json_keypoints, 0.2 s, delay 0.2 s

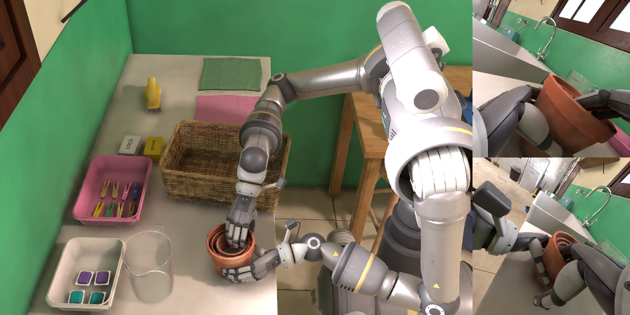R 505 121 67, -5 13 -99, 35 93 10, 60, tips 13 4 105, 17 80 105, 3 75 105, -10 75 102, -22 74 92. L 537 170 52, 90 -39 -21, -40 -92 -2, 81, tips 12 16 101, 18 -91 102, 4 -86 106, -10 -84 103, -23 -84 88. Camera 506 969 1077, 2 -76 -65, -100 -4 0
{"right": {"points": [511.3, 105.2, 186.1, 490.6, 83.6, 63.2, 518.9, 158.3, 71.5], "thumb": [12.6, 4.2, 104.6], "index": [16.9, 79.6, 104.8], "middle": [3.0, 74.6, 105.3], "ring": [-10.3, 74.9, 102.1], "little": [-21.9, 73.9, 91.7]}, "left": {"points": [429.0, 216.1, 76.8, 516.6, 123.5, 50.8, 556.8, 215.7, 52.4], "thumb": [11.9, 16.1, 101.0], "index": [18.4, -91.3, 101.9], "middle": [3.5, -85.9, 106.0], "ring": [-10.4, -84.0, 102.9], "little": [-22.8, -83.6, 88.1]}}

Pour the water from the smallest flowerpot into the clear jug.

{"right": {"points": [508.3, 98.0, 198.7, 489.5, 83.9, 76.6, 512.6, 144.4, 83.4], "thumb": [12.7, 4.1, 104.6], "index": [20.2, 56.9, 103.9], "ring": [-10.4, 74.7, 102.2], "little": [-26.5, 70.7, 93.1]}, "left": {"points": [431.2, 221.5, 76.6, 520.2, 131.1, 50.8, 558.2, 220.3, 51.5], "thumb": [14.2, -18.9, 105.1], "index": [17.3, -72.3, 106.1], "middle": [3.5, -73.9, 106.0], "ring": [-10.4, -81.0, 102.9], "little": [-23.2, -84.6, 87.1]}}
